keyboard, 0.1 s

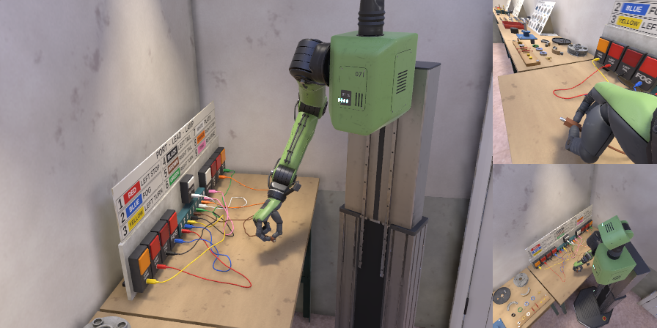R 47 804 1257, 18 92 -35, -91 2 -42, 1, tips 18 34 107, 18 56 109, 7 45 63, -10 43 56. Base. Camera 877, -2 39 92, 100 4 0

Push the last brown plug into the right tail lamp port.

> x1 B 0 0 -0.1
